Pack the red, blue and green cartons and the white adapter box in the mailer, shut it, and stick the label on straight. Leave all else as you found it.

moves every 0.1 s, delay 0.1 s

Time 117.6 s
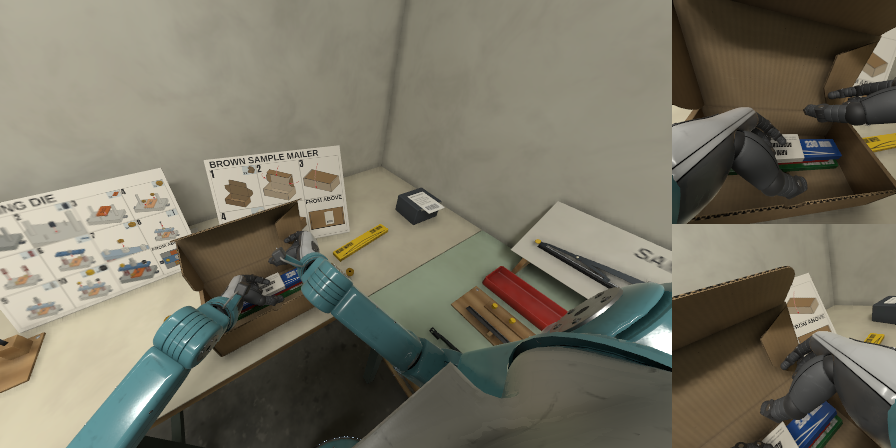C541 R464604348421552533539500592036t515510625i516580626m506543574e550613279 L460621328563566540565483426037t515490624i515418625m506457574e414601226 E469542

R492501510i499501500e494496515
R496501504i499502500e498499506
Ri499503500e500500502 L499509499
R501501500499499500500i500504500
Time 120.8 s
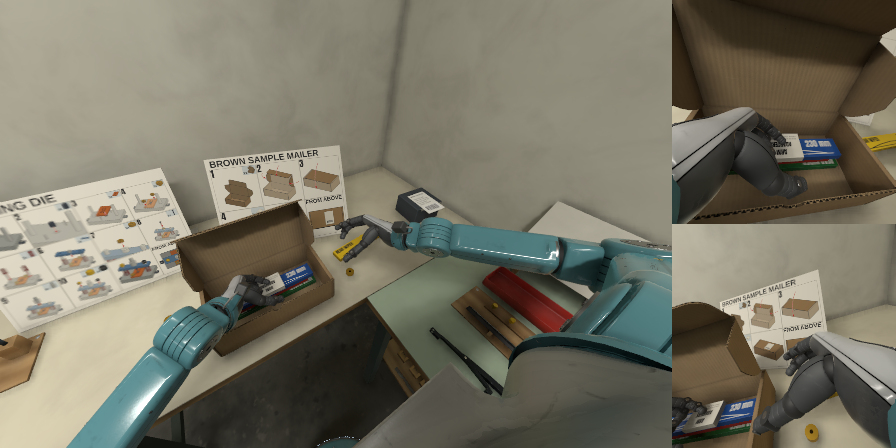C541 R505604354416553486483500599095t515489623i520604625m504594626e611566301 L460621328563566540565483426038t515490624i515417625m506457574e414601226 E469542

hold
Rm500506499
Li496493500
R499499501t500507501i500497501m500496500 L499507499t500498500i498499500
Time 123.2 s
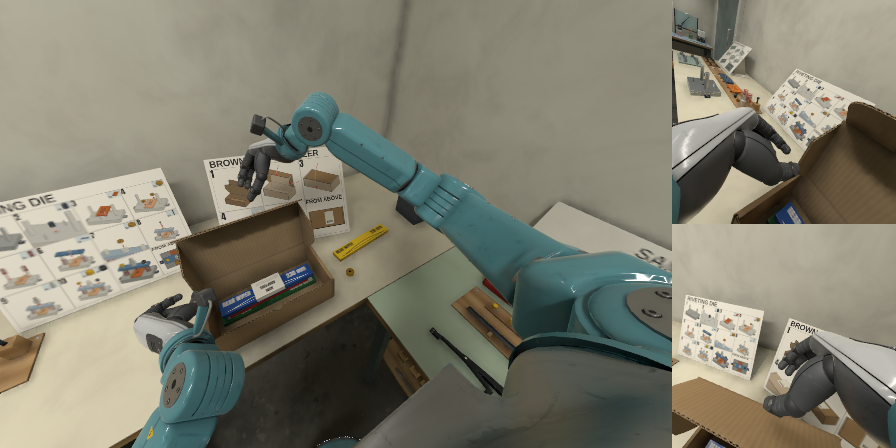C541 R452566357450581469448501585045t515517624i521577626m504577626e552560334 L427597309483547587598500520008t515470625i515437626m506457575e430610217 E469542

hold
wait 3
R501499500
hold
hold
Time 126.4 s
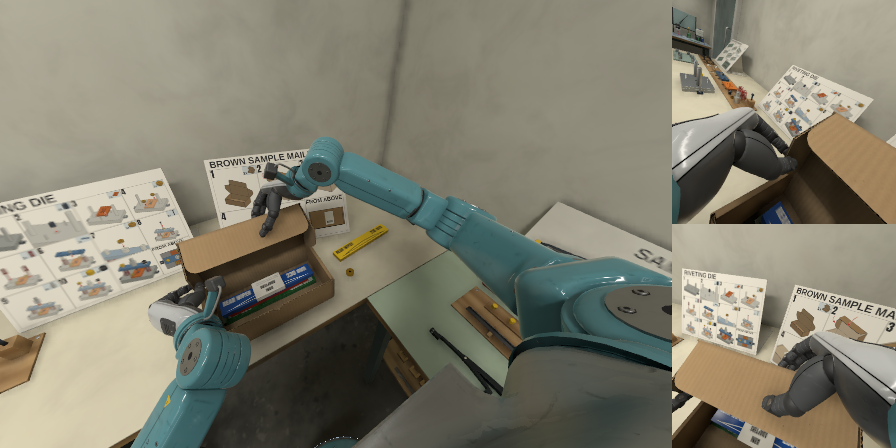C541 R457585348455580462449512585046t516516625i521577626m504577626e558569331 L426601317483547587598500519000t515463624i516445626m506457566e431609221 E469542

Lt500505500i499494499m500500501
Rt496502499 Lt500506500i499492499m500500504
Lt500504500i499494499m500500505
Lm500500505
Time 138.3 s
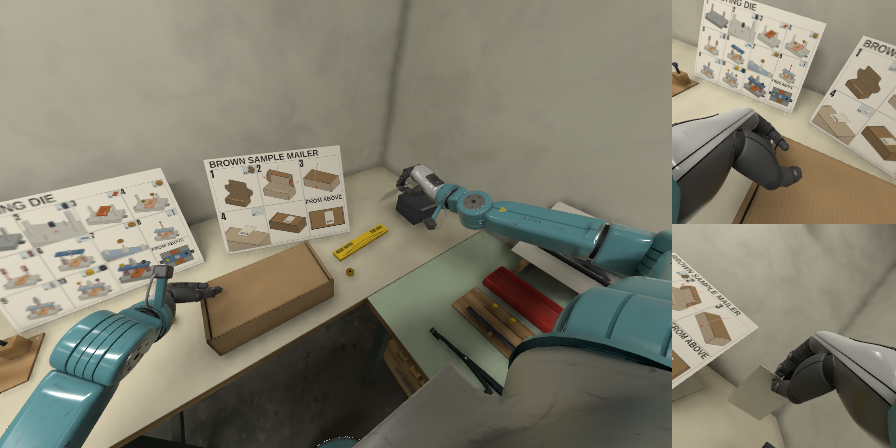C541 R543589393465567566469426559000t515541623i521551625m504553625e617555298 L433606324549565558587470460017t515475624i516430625m507457574e408598223 E469542

R452496468501499500500e493493515 L511497514498506497500
R454496468e491521506
R453497466500498501500
R451498464500498501500 L500500500
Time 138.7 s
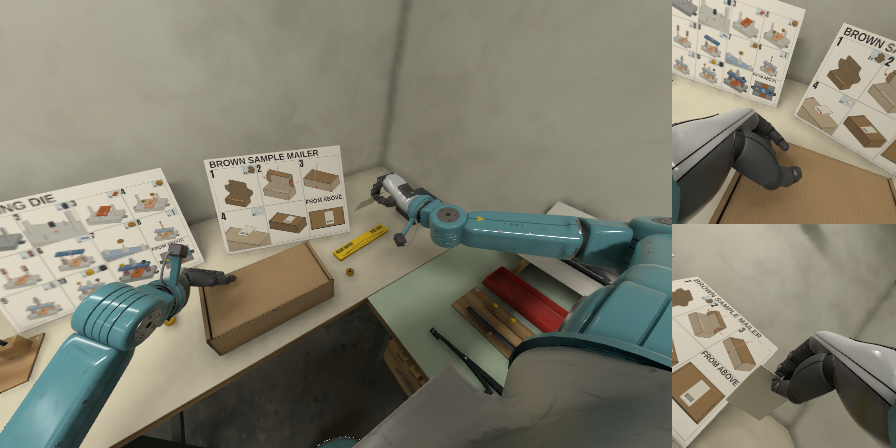C541 R523587379464566566468425558000t515540623i521551625m504553625e613560302 L436605327554564554584468456017t515475624i516430625m507457574e409597227 E469542

R451498463
R451499461501499500500
R452500460e464547502
R452500460501499500500e458545501
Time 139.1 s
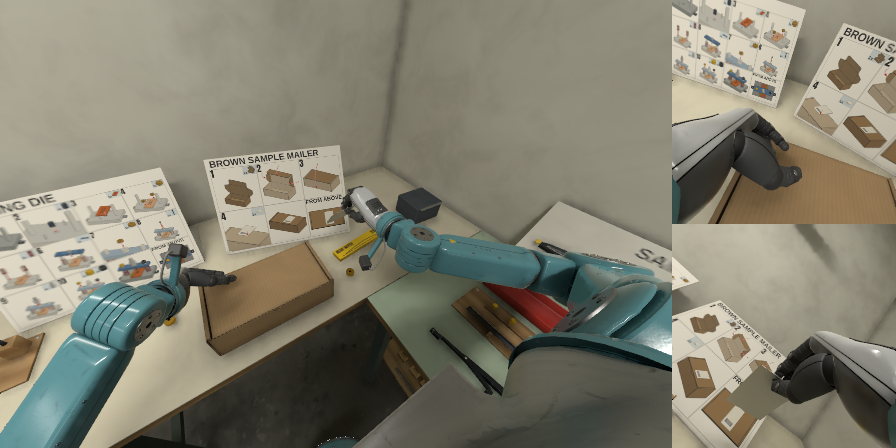C541 R503587362464566566468424557000t515540623i521551625m504553625e600581303 L436605327554564555584468456017t515475624i516430625m507457574e409597227 E469542

R452501461e452544498 L500500500
R451503462501499501500e448542493
R451504464e445538490
R450505465e444532487
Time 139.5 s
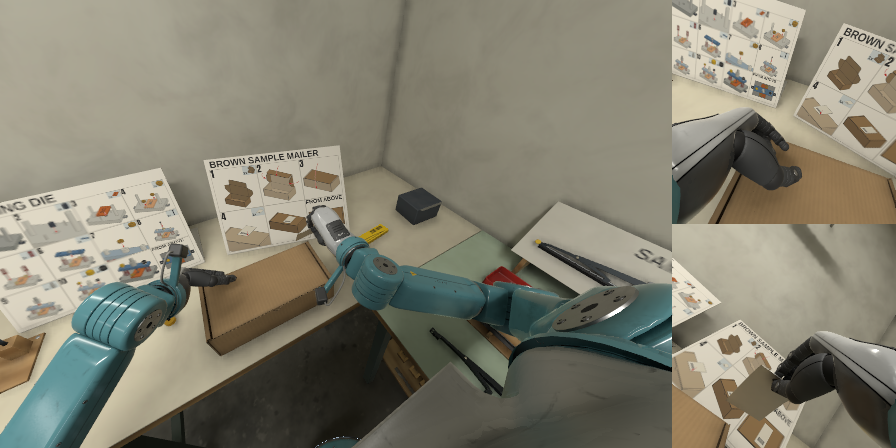C541 R482588346462564567468423556000t515540623i521551625m504553625e578599301 L436605327554564555584468456017t515475624i516430625m507457574e409597227 E469542

R451506466500499500500e444526485
R452505468e448519484
R460505474e457513486
R470504481e469507489
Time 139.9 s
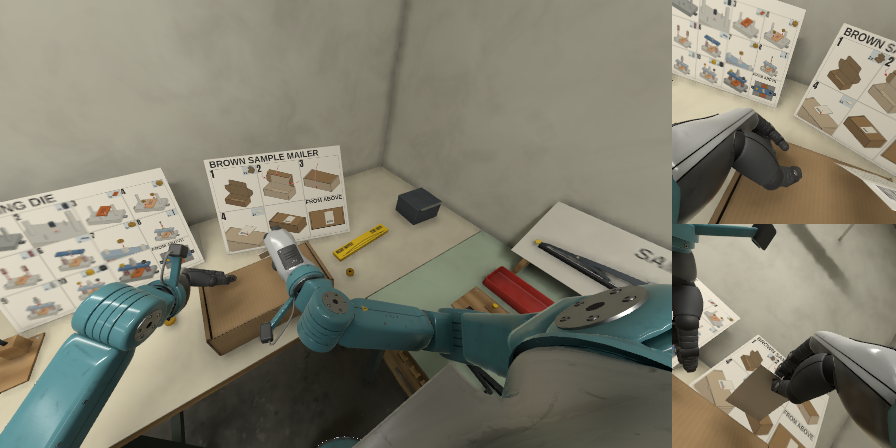C541 R462590333462564567468423555000t515540623i521551625m504553625e556607294 L436605327554564555584468456017t515475624i516430625m507457574e409597227 E469542

R483503489
hold
hold
hold
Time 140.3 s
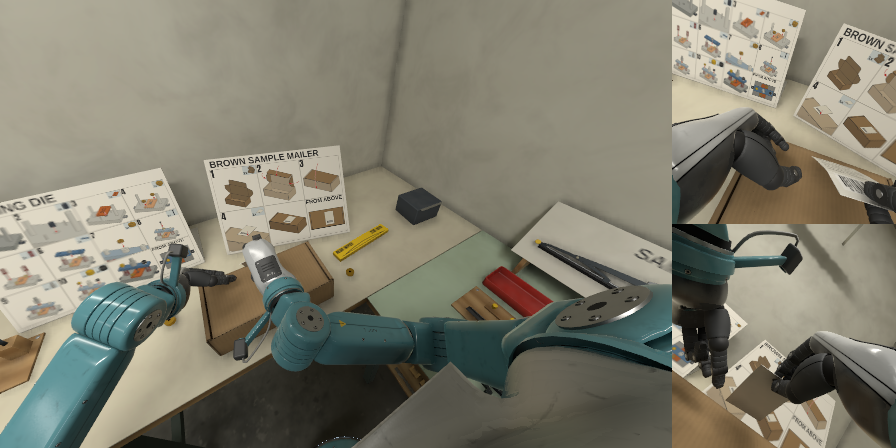C541 R458591330462564567468423555000t515540623i521551625m504553625e552608292 L436605327554564555584468456017t515475624i516430625m507457574e409597227 E469542

hold
R499509501500498500500
R497517501499496500500
R498519500
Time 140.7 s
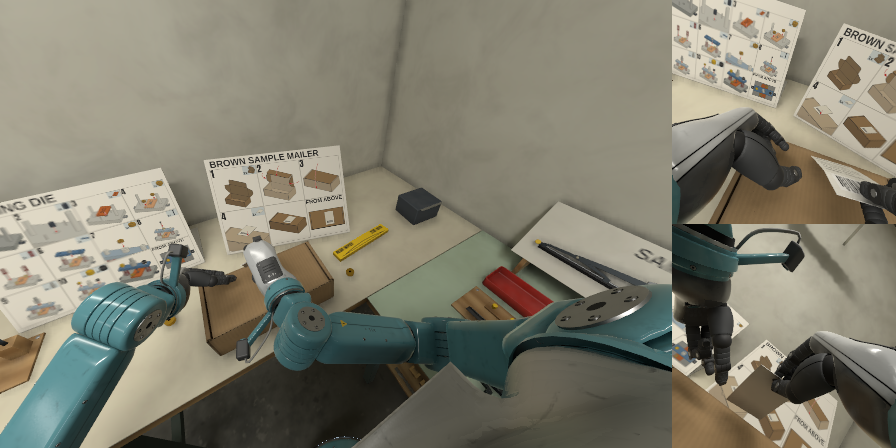C541 R457594330460565565466424555000t515540623i521551625m504553625e554608292 L436605327554564555584468456017t515475624i516430625m507457574e409597227 E469542

R501516498500499501500
R504515493501499501500
R506516489502499501500
R507518488503500502500e512503491
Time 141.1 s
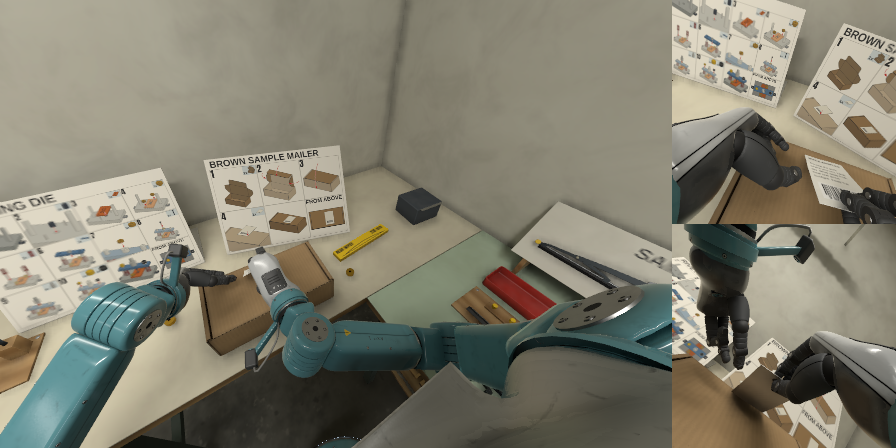C541 R458601328458563565466423553000t515540623i521551625m504553625e558609289 L436605327554564555584468456017t515475624i516430625m507457574e409597227 E469542

R507519488504500502500e512502491
R507520489504500503500e511502491
R506520490504500503500e510502491 L502500501
R505520492505500503500e507501493 L510501505
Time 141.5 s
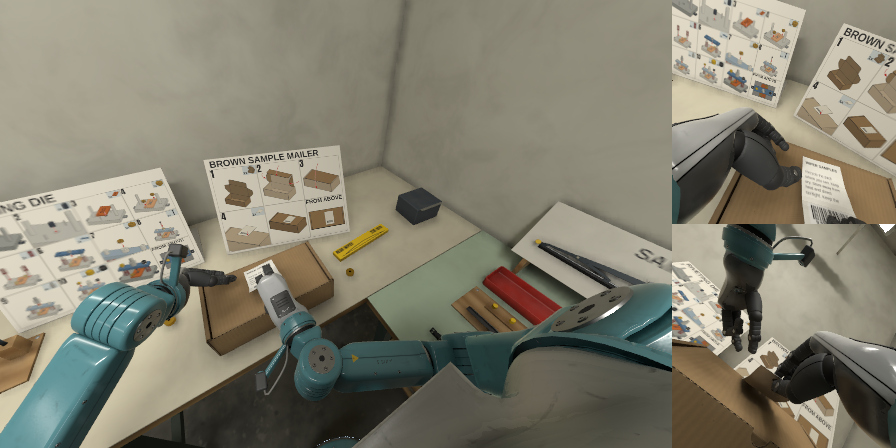C541 R461609323456558569469418549000t515540623i521551625m504553625e563610286 L437605327554564555584468456017t515475624i516430625m507457574e409597227 E469542

R503518494505500503500 L520501511
R502511497 L528502516
L532503518
L531506517
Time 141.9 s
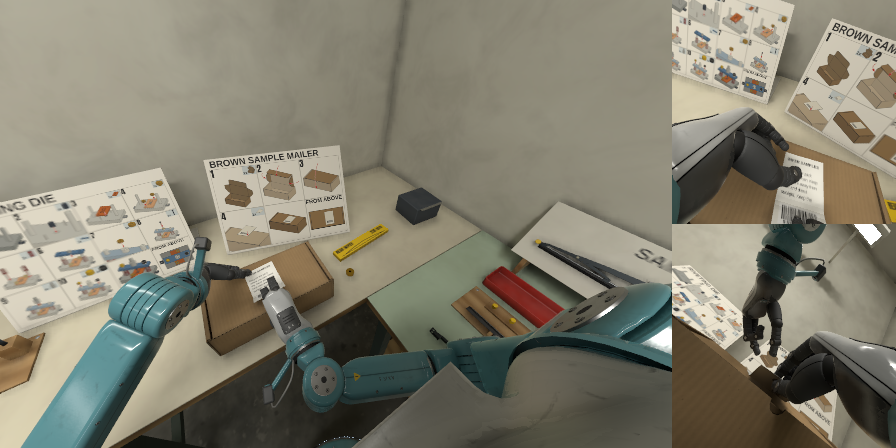C541 R462614321455553571472415545000t515541623i521551625m504553625e564610284 L447606333554564554584468456017t515475624i516430625m507457574e416598234 E469542

R500500500 L527509514e518500515
L517515509e510501506
L506521504
Rt502509497i499493497m500496497 L501524500
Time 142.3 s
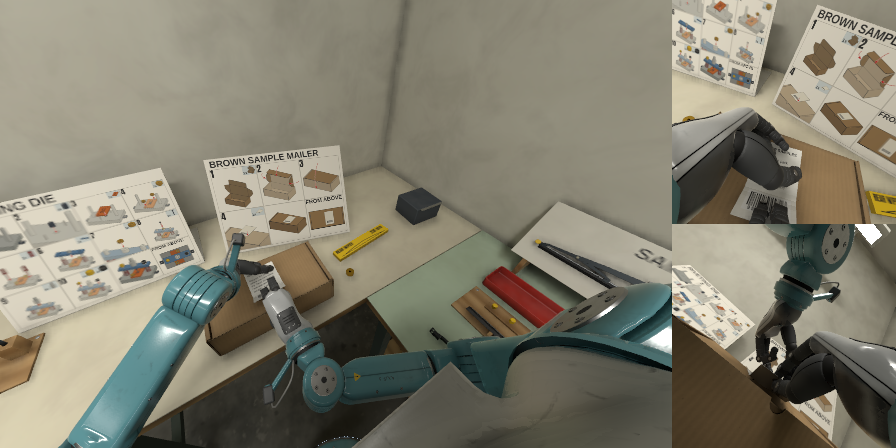C541 R462614321455553571472415545000t515541623i521551625m504553625e564610284 L455612338554564554584467456017t515475624i516430625m507457574e422598237 E469542

L500521499
L501515499i499499501
L502513499i498496502
Li497493503
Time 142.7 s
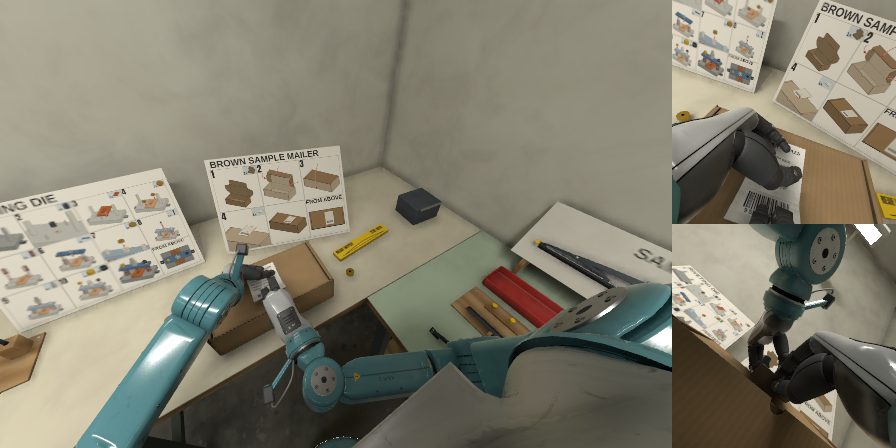C541 R462614322455553571472415545000t516540623i521551625m504552623e564610284 L454615338553563556584469455013t515475624i517437623m507457574e422600236 E469542

Li496491503
Li496489503
Li496488502
R500499501 Li495486502
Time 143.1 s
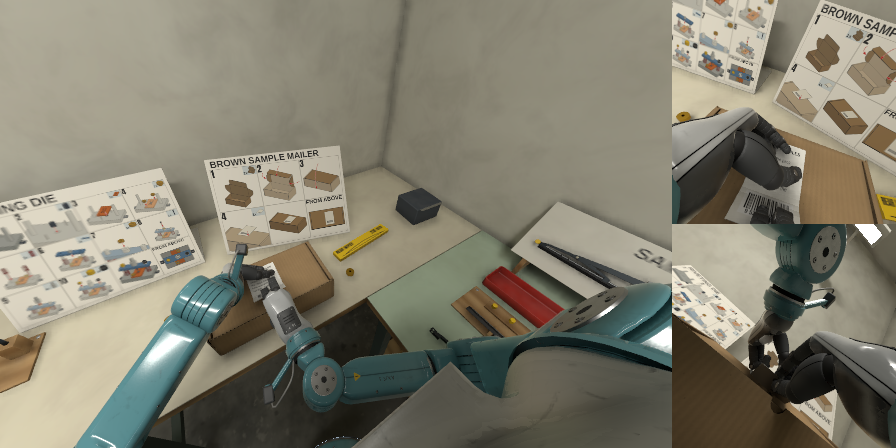C541 R462614322455553571472415545000t516540623i521551625m504552623e564610284 L454615338553563557584469455013t515475624i517437624m507457574e422600236 E469542

Li495485502
Li495484502
Rt501509497m501498499 Li495483502
Li495482502
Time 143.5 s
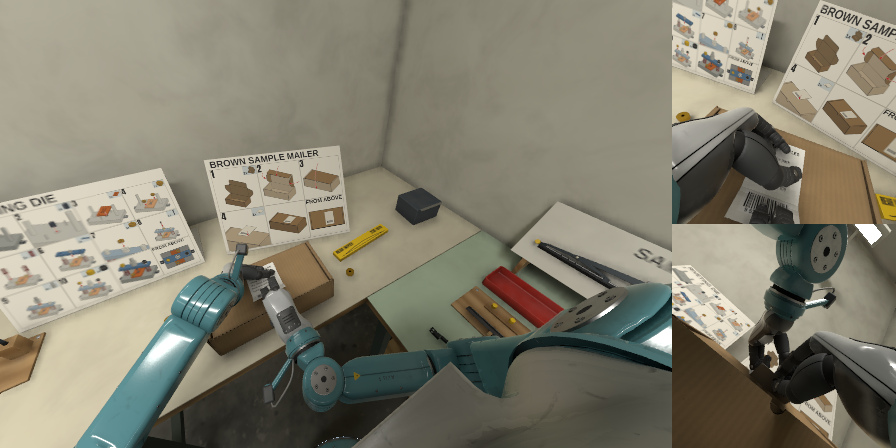C541 R462614322455553571472415545000t516540623i521551625m504552623e564610285 L454615339553563557584470455014t515475624i516436624m507457574e422600236 E469542

Li495481502
Rt500501500i499503500m500504500 Li494481502
Rt500501500m499504500 Li494480501
Rt500501500i499503500 Li494479501
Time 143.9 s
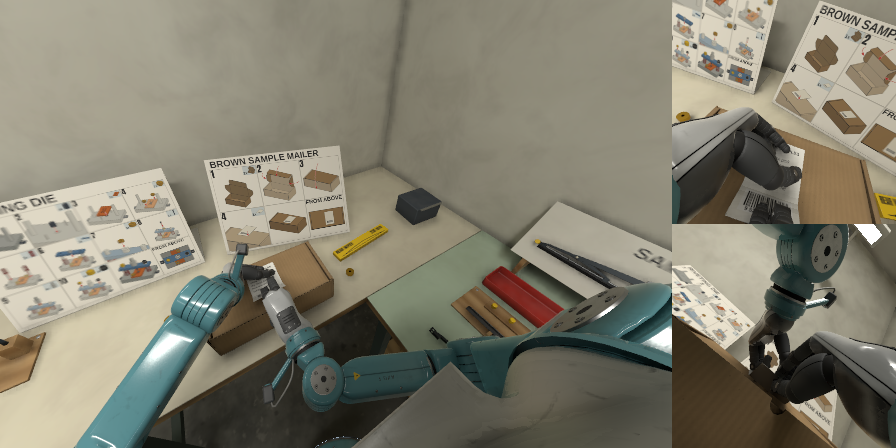C541 R462614322455553571472415545000t516540624i520553625m504554623e564610285 L454615338553563557584470455015t515475624i515435625m507457574e422600236 E469542

R500500501t500500499i499503501m499503500 Li494479501
Ri500503500m500504500 Li494478501
Ri501503500m500504500
Rt500501500i501503500m500505501 Li494477501
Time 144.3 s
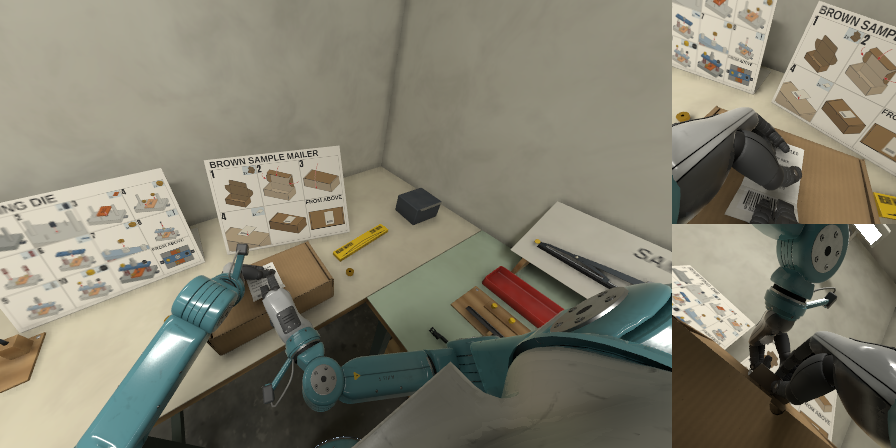C541 R462614322455553571472415545004t516539623i520556625m504559623e564610285 L455615338553563557584470455015t515475624i515434625m507457574e422600236 E469542

Ri501503500m500505501 Li495477501
Ri500503500m500505501 Li495476501
Ri500503500m500505501 Li495476501
Ri500504500 Li495475501
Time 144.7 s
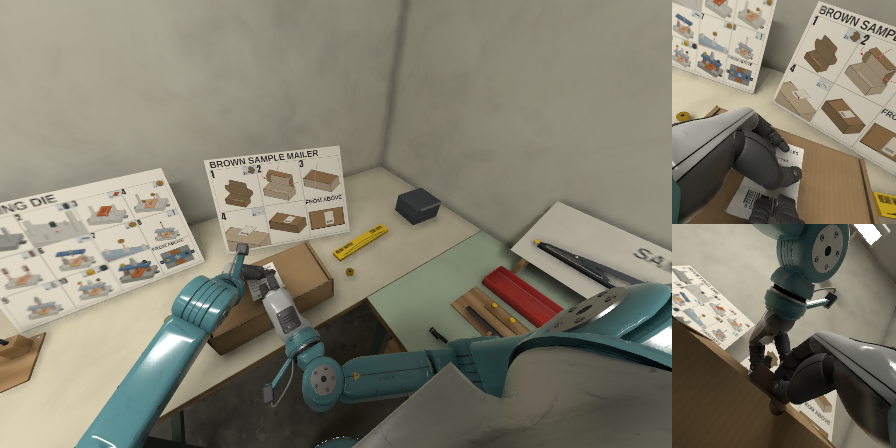C541 R462614322455553571472415545008t516539624i520560625m504565625e564610285 L455614338553563557584470455015t515475624i515433625m507457574e422600236 E469542

Ri500504501 L500515499
Ri500503500
Li494475500
Li494474500
R499502502
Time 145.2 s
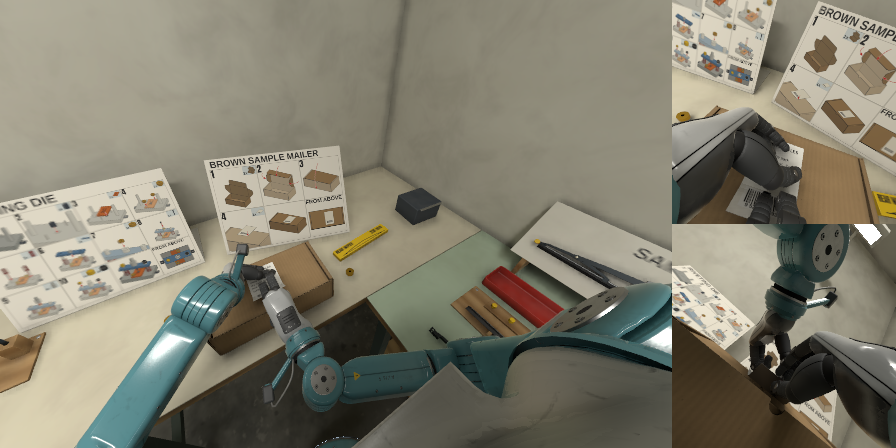C541 R462614322455553571472415545011t516539624i520564625m504566625e564610285 L455614338553563557584470455016t515476624i515432625m507457574e422600236 E469542

hold
Li494474500
hold
hold
R500501500
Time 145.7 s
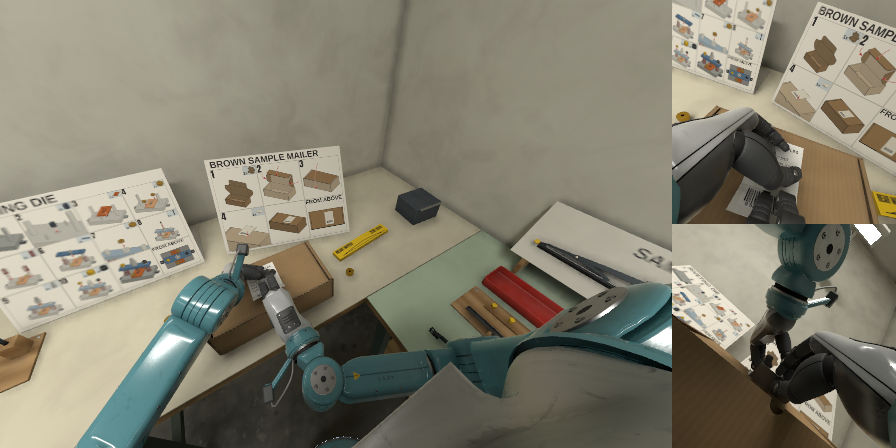C541 R462614322455553571472415545010t516540624i520564625m504566625e564610285 L455614338554563557584470454016t515476624i515431625m507457574e422600236 E469542

R501501498 Li494474499
R502501497
R503500496
R503499494
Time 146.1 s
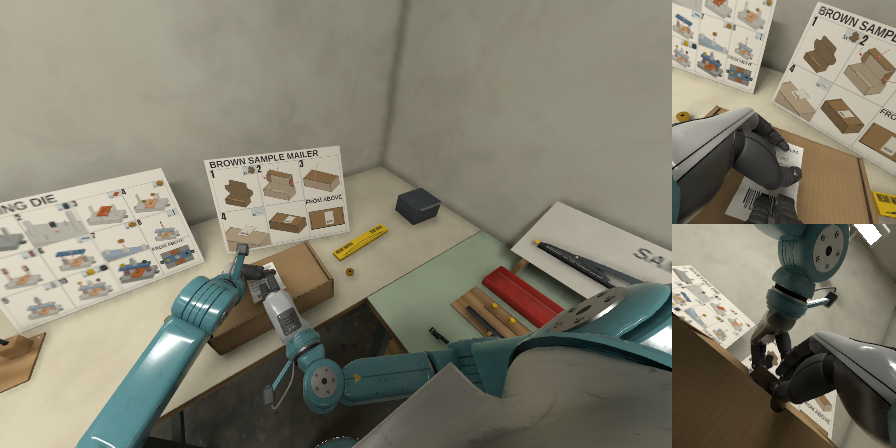C541 R462614321455553571472415545013t516538624i520564625m504566625e565610284 L455614338554563557584470454016t515476624i515431625m507457574e422600236 E469542

R504499493
R505499491 Li494472500
R506499489
R507498486
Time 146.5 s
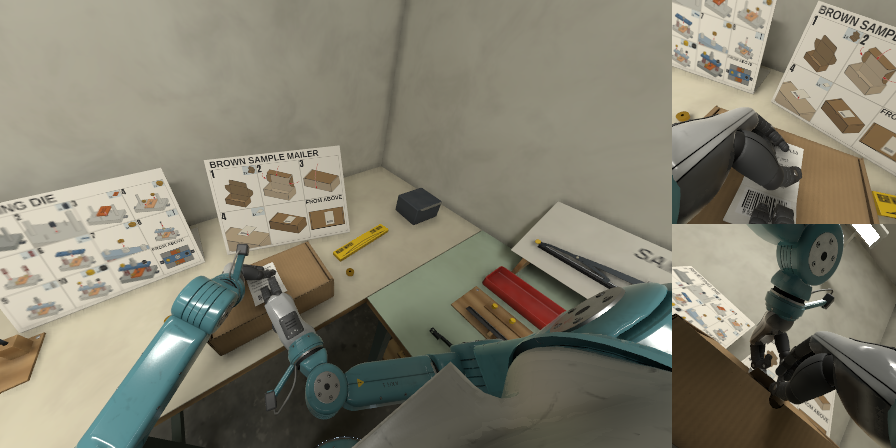C541 R464615319455553572472415545014t516536625i520564625m504566625e566611282 L455614338553563557584470455016t515476624i515431625m507457574e422600236 E469542

R508498485
R508498486
R506500489i500501500m500501500
R502502497i501502501 Li493477499
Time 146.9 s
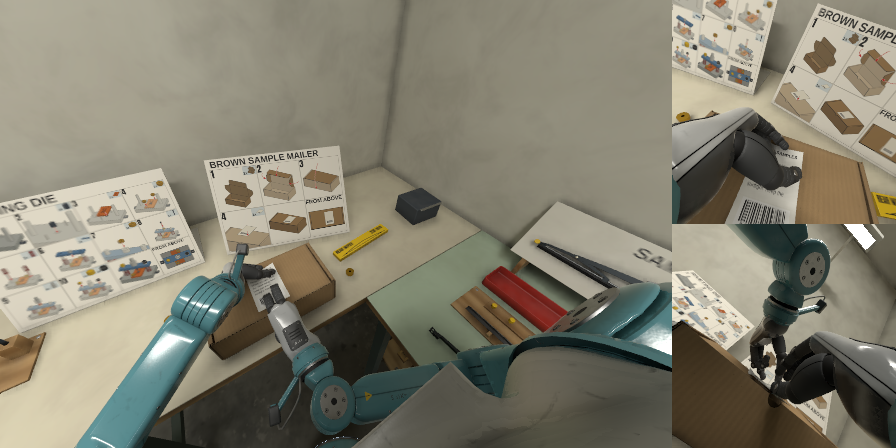C541 R467614314454553571472415545011t516539624i520564625m504566625e568611280 L455614339553562557584470454018t515476624i515428626m507457574e422600236 E469542

Ri501503501 Li493478499
R500501502 Li493479499
Ri500501500
R501500503t500493501i500496500m500498501 Li493480499
R510498507i500495500m500496501 L499514499i493481499
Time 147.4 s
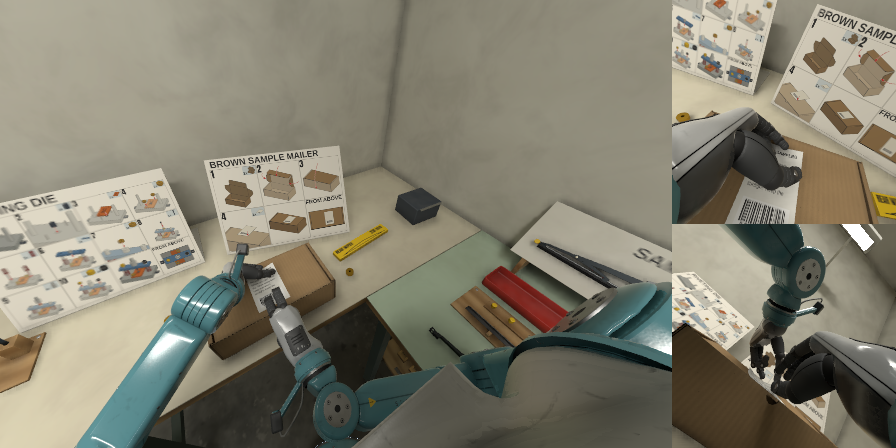C541 R467614313455553571472415545012t516540624i521567626m504567625e569611280 L455614338553562557584470454018t515476624i515428626m507457574e422600236 E469542

R520496512498500499500i500495500m500495500 L499510499
R530493516497499498500e531486515 L499506499i493482499
R533491519497498498500e536480519 L499502499
R527493526497499498500m500499500e529480520 L498501497i494486499
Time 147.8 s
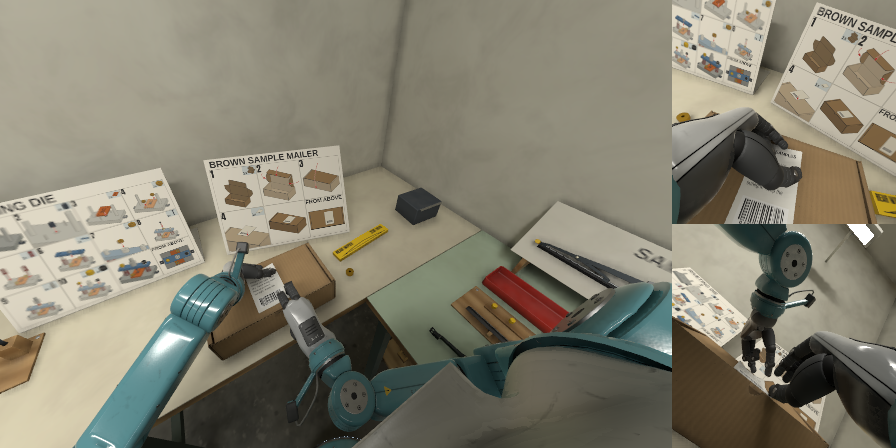C541 R477611317455556569470417547014t515533625i521561626m504562625e581605285 L455613338554563556584469455020t515476624i514425626m507457574e422599237 E469542

R517498530497500498500e519483519 L498501494497498499500i495488500
R507502532497500498500 L498505493498498499500i496494500
R501506529497500498500 L499508494i497499500
R499512519 L499512496498499500500i498502500
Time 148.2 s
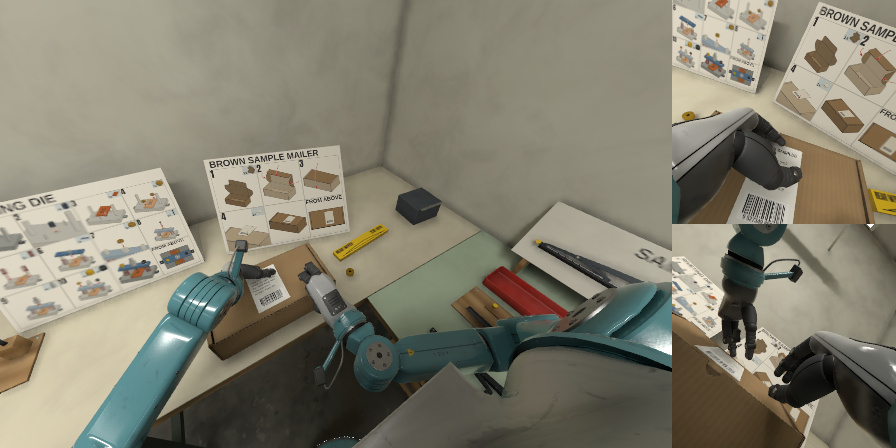C541 R483611330456560566467420551014t515533625i521561626m504562625e586599292 L455612336553563556584468456023t515476624i513418627m507457574e422600236 E469542

R500517508499500499500 L501514494i498504499
R500512502 L507513485i498505499
L515512474i497507499e502509485
Rt499494501 L521511467i497509499e503511482
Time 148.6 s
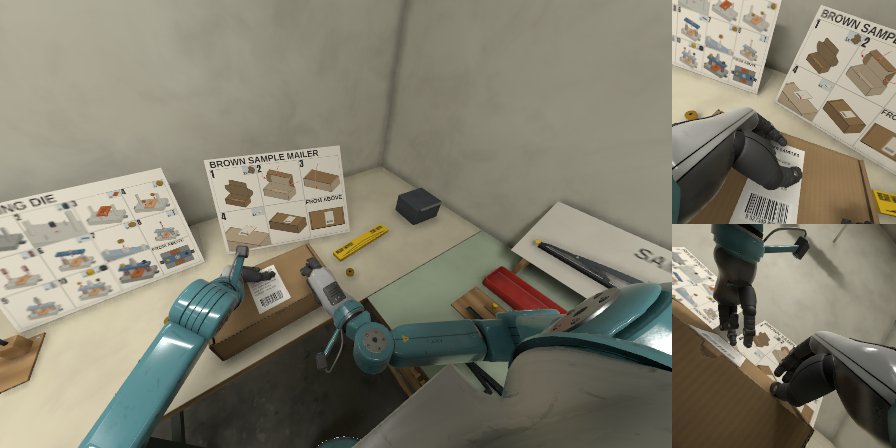C541 R483615333456561566466421551009t515538623i521561626m504562625e586600292 L456613333552563558585470456022t515476624i515420626m507457574e422602232 E469542

Rt500492502 L524511464i497511499e506512481
Rt500490502 L526511465i497513498e509512481
Rt500489503 L527510470i498514498e511510486
Rt500488503 L527510488i498515497e515505499
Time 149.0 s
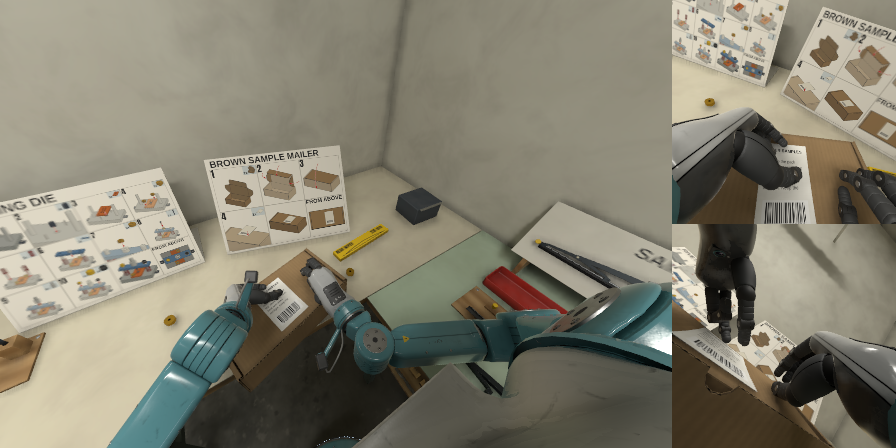C541 R484615333456562566466421551008t515538623i521561626m504562625e586600292 L464613320551564558585471457021t515476624i515423626m507457574e425606226 E469542

Rt501487503 L524509507i499515498e517501511
Rt502486503 L510509524i500514498e510495518
Rt503485503 L490505535e500491521
Rt502484503 L478502538i498498500e494488521
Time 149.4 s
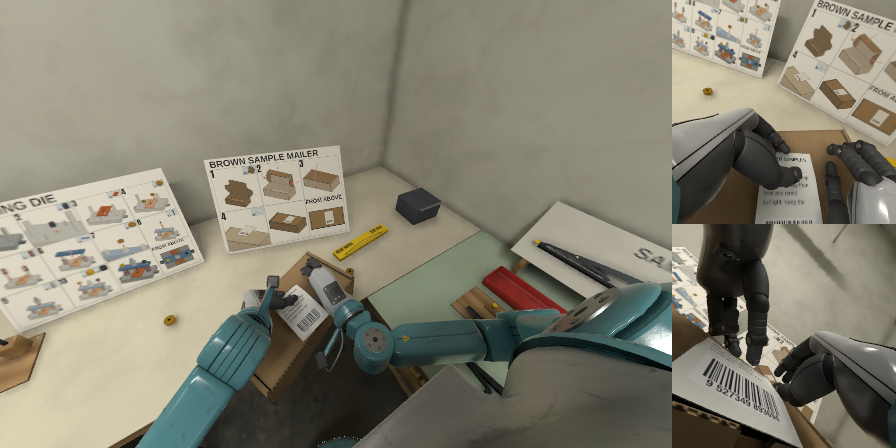C541 R483615333456561566466421551009t514537623i521561626m504562625e586600292 L470615324552565556585468457012t515476624i516441623m507457574e428605232 E469542

Rt502483503 L475501536i497494501e493487519
Rt502482503 L473501525i497491502e490490511
Rt503482503 L471500511i498492502e485494500
Rt502481503 L469499496i499494501e481498489
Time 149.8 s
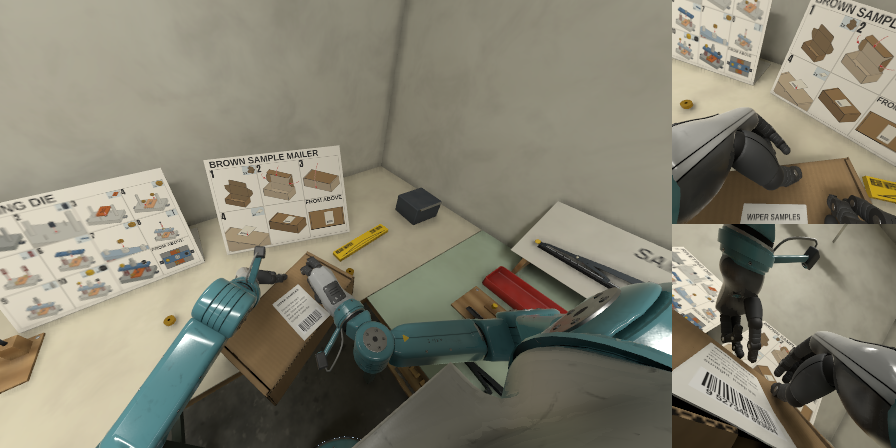C541 R483614333456561566467421551010t515536623i521561626m504562625e586599292 L459616336553565555584467457014t515475624i515436624m507457574e424600236 E469542

Rt503480503 L472499484i500496501e480501481
R499507499 L489501473e487507476
Rt503480503 L507501466e496510475
Rt503479503 L518501463e502511476
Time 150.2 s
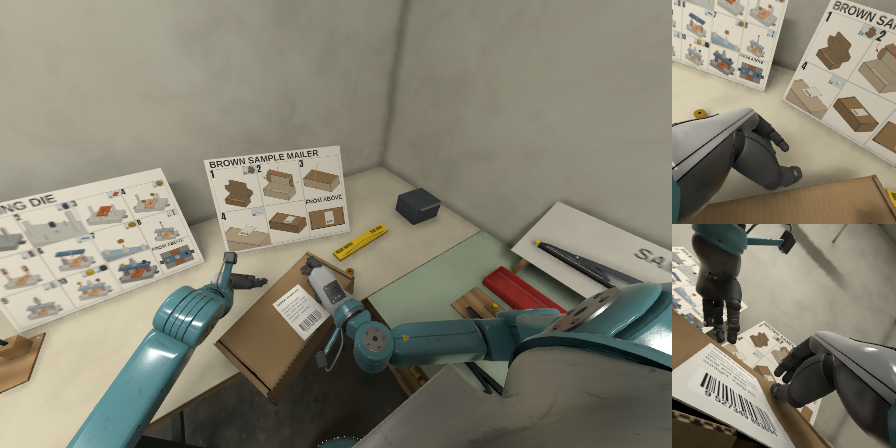C541 R484614333456561566467421551011t515536623i521561626m504562625e586599292 L452616328553564555584467457017t515476624i515431626m507457574e419603227 E469542

Rt503478503 L521500464e505511478
L520501468e506509481
Rt503477503 L517501475e506507485
L512504484e504504491
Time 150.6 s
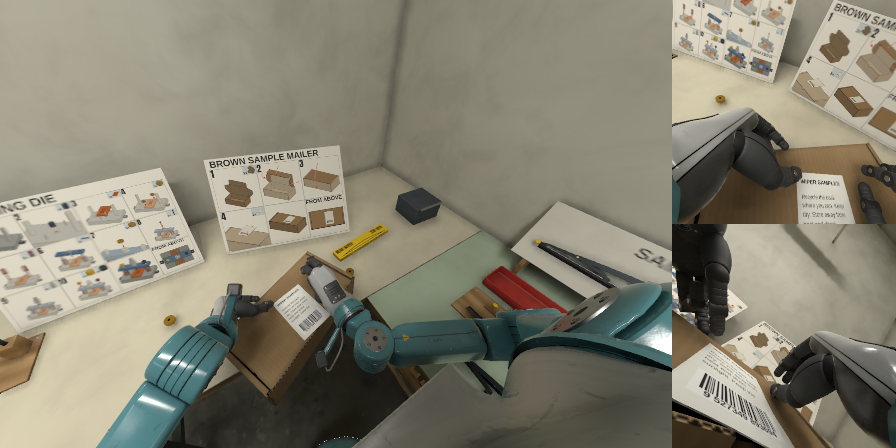C541 R484614333456561566467421551012t515534624i521561626m504562625e586599292 L459615315552564556585468457019t515476624i516426626m507457574e420606219 E469542

Rt503478503 Li499507499
L503505499i499508498
Rt503478503 Li499509498
L503503499i499510498
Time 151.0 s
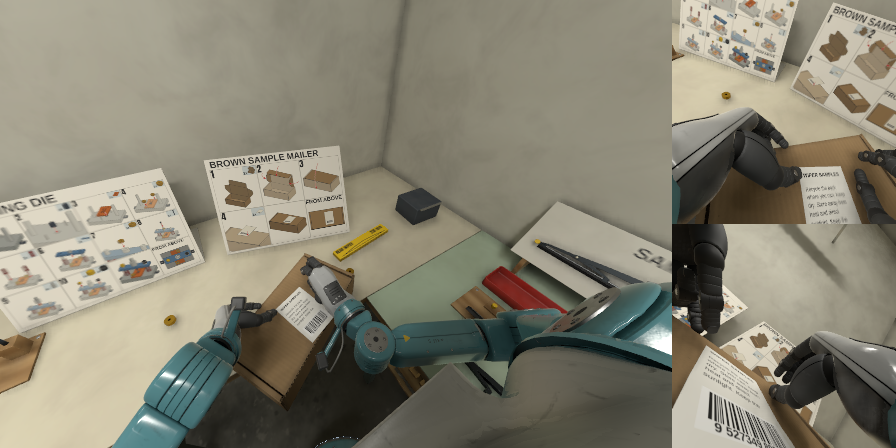C541 R484614333456561566467421551014t515533624i521561626m504562625e586599293 L461615312552564557585469457020t515476624i516425626m507457574e421607218 E469542

L503495495i499511498
L503487488i499513498
Rt502477502 L502488476i500514497
Rt501477502 L500496466i500502500
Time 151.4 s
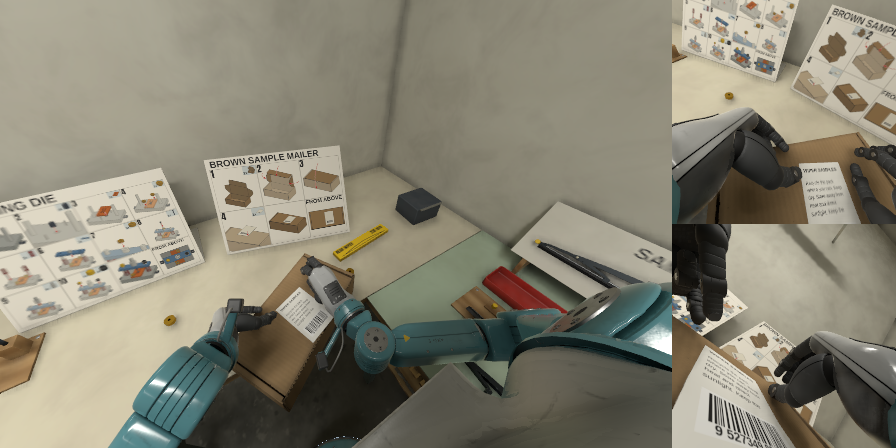C541 R483614333456561566467421551013t517533624i521561626m504562625e586599293 L462611306553564556584468457014t515476624i515436624m507457574e420607216 E469542

Rt500476502 L499504465i500496501e492502471
L500508471i500494501e492500472
Rt499476503 L500514483i500496501e495500478
L500518494e498500485
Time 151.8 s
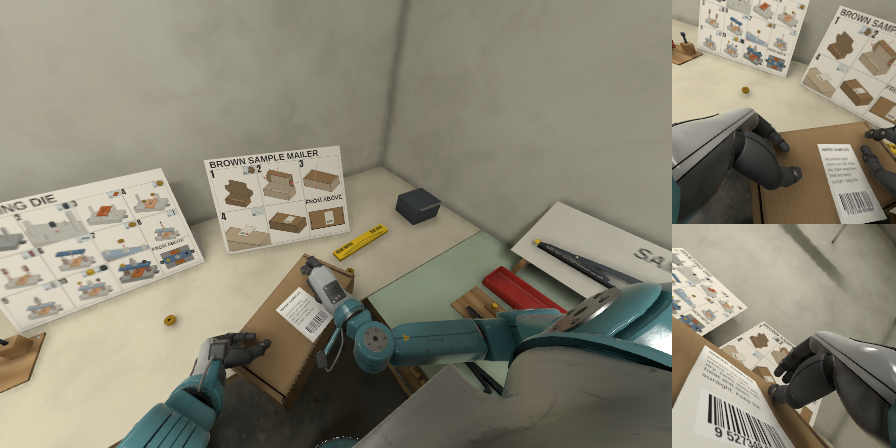C541 R483614333456561566467421551014t517533624i521561626m504562625e586599293 L462614294553564555584468457016t515476624i515432625m507457574e418608205 E469542

L499514500
Rt499476502 L500510501
R498510503t499476502 L498509505i498494501
R497510506 L495508509i497493501
